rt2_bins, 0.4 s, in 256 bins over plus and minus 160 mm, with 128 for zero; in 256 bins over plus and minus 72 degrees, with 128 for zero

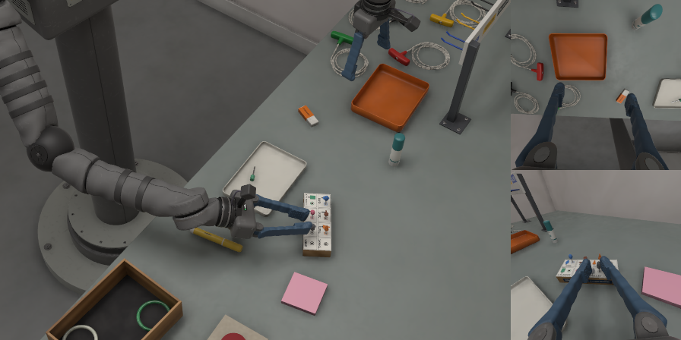R 757 -1 67, 60 74 -30, 79 -61 6, 19. L 582 389 161, 0 0 -100, 8 -100 0, 124. Camera 1396 -809 1581, -42 44 -79, 70 72 2

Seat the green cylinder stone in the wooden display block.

0 100 130 135 64 100 171 216 128 128 128 128 128 128 0
